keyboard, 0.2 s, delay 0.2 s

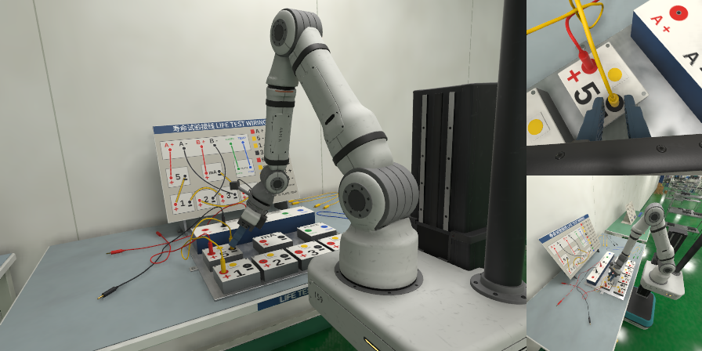R -109 355 865, -57 82 6, 10 0 99, 23. Base. Camera 421, -1 19 98, 100 7 0

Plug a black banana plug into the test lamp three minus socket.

> d11 r23 s1
